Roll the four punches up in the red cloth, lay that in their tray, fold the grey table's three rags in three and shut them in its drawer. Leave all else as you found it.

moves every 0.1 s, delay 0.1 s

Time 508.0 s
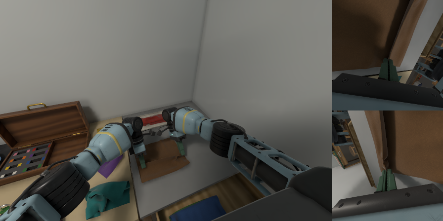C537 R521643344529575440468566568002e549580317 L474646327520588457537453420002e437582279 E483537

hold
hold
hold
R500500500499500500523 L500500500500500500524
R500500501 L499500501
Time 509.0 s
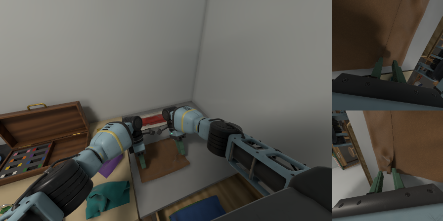C537 R520644346527576441468565569025e547579317 L473646329519589458537454420026e439581280 E483537

R495500511509500504500 L495499511506500503500
R494501513510500505500 L495499513507500504500
R494501514511500505500 L494500513508500504500
R494501513510500505500 L494499513508500503500
R495500512509500504500 L495499511507500503500
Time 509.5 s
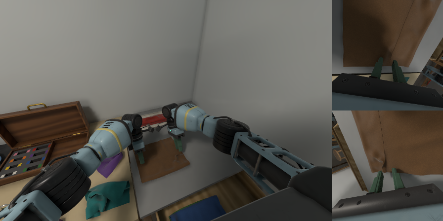C537 R517644352521587455463549579025e552578318 L470646335514594469540466415026e438579281 E483537

R496500508506500503500 L496500508505500502500
R498500504503500502500 L498500504502500501500
R499501502
R500500501501500500500
hold
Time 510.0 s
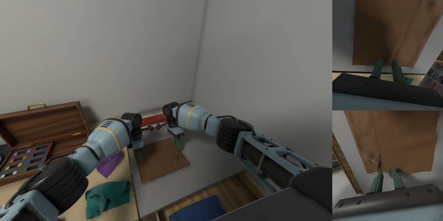C537 R516644355517591462461542582025e555578319 L469646338512596474540472413026e436579281 E483537

hold
R499500502501500500511 L499500502501500500510
R497500505502501501500 L497500504502500501500
R494500510506501503500 L493499508504500502500
R492499515509500504500 L490498512506501503500
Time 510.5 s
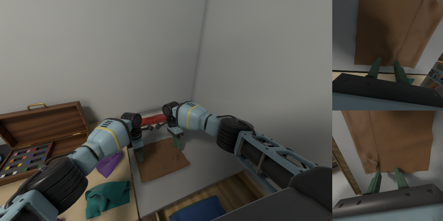C537 R515644357516592465462539584036e555577319 L468646340511597476541474412036e436579281 E483537

R490499519511500505500 L489497515508501504500
R488499521512501505500 L488497517509501504500
R488499522513501506500 L487498517509501504500
R488498522513501506500 L487498517508501503500
R489499520512501505500 L489498516508500503500
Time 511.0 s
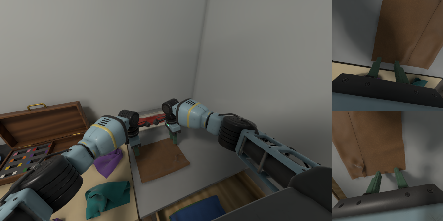C537 R509643368506599485460516590036e557576319 L461645348504600491540490409036e433577281 E483537

R490499519511501505500e503496502 L489497514507500503500
R493499513508500503500e504497502 L492498510505501502500
R497499507504500502500e502499501 L496499506503501502500
R499500503
L500499501
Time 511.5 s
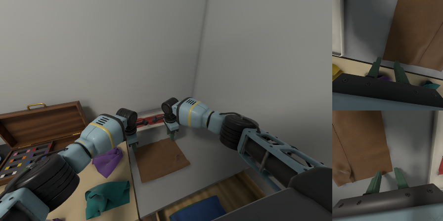C537 R506642374500600499460501592036e558575320 L457644353499600500540500408036e431577281 E483537

hold
hold
hold
R500500500e500506498
Re499513496
R499501499e497516494
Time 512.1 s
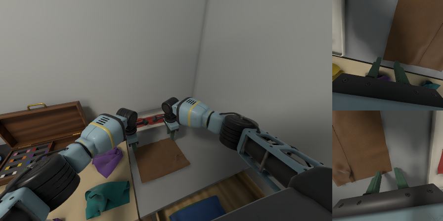C537 R506642375500600499460500592036e558576319 L457644353499600500540501408036e432576281 E483537

Re496515494
Re495514493
Re494514493
Re493513493
Re492513492
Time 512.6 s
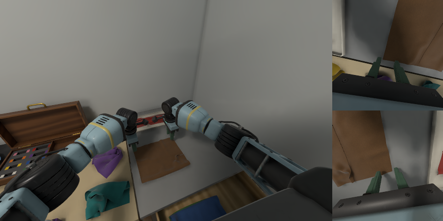C537 R506642374500600499460501592036e556584316 L457643353499600500540501408036e431576281 E483537

Re492512492
Re491511492
Re490511492
R499500500e489510492
Re492508494
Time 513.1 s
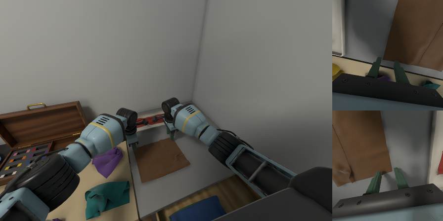C537 R506642374500600499461501592036e551590312 L457643353499600500540500408036e432576281 E483537

hold
hold
hold
hold
hold
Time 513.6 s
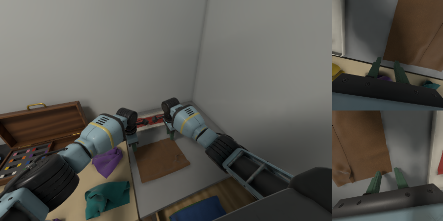C537 R506642374500600499461501592036e549592311 L457643353499600500540501408036e431576281 E483537

R500501500 L500501500
R501503500 L500503500
R501506500 L500506500
R502509500501500500500 L500509500500500499500
R501510500 L501511500
R502510500 L501510501
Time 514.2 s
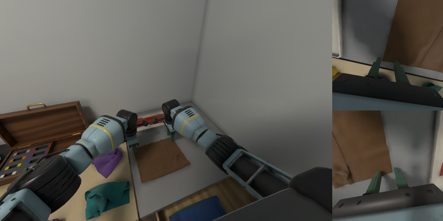C537 R506645374500600500461500592036e549593310 L457646353500600500540500408036e432577281 E483537

R501507500500499500500 L501507501
R501505500 L500504500
L499502500
hold
hold
